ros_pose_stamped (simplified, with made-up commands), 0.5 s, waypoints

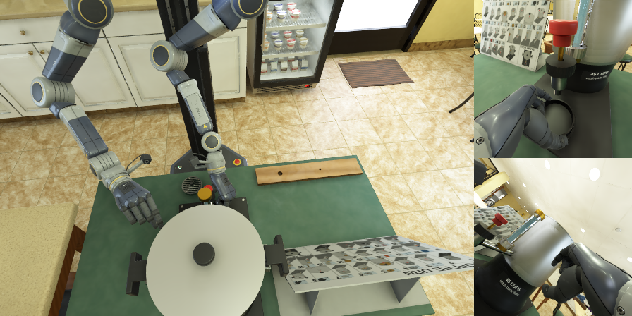R 569 -82 186, 68 41 -61, 40 49 77, 27, tips 15 18 124, 15 76 125, 6 43 74, -10 40 66, -22 39 60. L 480 56 26, 43 -42 -80, -70 -72 0, 53, tips 15 -1 124, 15 -94 126, 6 -45 63, -10 -43 56, -22 -42 51. Base. Camera 830 113 807, -59 4 -81, 10 100 -2
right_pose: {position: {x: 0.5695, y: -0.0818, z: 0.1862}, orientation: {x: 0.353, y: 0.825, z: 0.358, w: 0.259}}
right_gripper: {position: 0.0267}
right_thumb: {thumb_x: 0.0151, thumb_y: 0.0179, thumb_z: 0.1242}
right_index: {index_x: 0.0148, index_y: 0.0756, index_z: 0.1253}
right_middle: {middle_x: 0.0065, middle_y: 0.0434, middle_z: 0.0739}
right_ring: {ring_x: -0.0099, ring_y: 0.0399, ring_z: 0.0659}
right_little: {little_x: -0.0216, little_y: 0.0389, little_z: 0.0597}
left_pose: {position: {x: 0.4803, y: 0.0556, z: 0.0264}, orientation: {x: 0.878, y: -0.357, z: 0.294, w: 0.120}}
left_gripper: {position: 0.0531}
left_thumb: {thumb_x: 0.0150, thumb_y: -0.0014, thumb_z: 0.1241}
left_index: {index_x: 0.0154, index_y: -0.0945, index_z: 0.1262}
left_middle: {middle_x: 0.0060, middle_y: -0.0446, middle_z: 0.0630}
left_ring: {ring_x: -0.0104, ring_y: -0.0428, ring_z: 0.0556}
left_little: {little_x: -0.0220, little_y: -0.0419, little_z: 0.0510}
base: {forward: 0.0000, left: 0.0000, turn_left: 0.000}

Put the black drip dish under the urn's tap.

right_pose: {position: {x: 0.5696, y: -0.0820, z: 0.1860}, orientation: {x: 0.352, y: 0.825, z: 0.358, w: 0.259}}
right_gripper: {position: 0.0265}
right_thumb: {thumb_x: 0.0149, thumb_y: 0.0174, thumb_z: 0.1242}
right_index: {index_x: 0.0146, index_y: 0.0760, index_z: 0.1252}
right_middle: {middle_x: 0.0065, middle_y: 0.0434, middle_z: 0.0732}
right_ring: {ring_x: -0.0100, ring_y: 0.0399, ring_z: 0.0657}
right_little: {little_x: -0.0217, little_y: 0.0397, little_z: 0.0589}
left_pose: {position: {x: 0.4800, y: 0.0557, z: 0.0250}, orientation: {x: 0.878, y: -0.358, z: 0.294, w: 0.120}}
left_gripper: {position: 0.0617}
left_thumb: {thumb_x: 0.0154, thumb_y: 0.0069, thumb_z: 0.1241}
left_index: {index_x: 0.0157, index_y: -0.1014, index_z: 0.1256}
left_middle: {middle_x: 0.0060, middle_y: -0.0441, middle_z: 0.0645}
left_ring: {ring_x: -0.0102, ring_y: -0.0423, ring_z: 0.0558}
left_little: {little_x: -0.0213, little_y: -0.0411, little_z: 0.0512}
base: {forward: -0.0001, left: 0.0000, turn_left: 0.000}
